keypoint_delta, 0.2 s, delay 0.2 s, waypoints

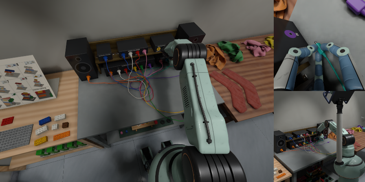R 352 698 702, 56 79 25, -71 61 -34, 10, tips 0 -13 147, 13 4 146, -12 5 146. Base. Head -15 58. Camera 714, 0 85 53, 100 0 0

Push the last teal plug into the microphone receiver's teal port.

R505480480492508496507495503t500507496i488497495m510497495 B500500500 E501500
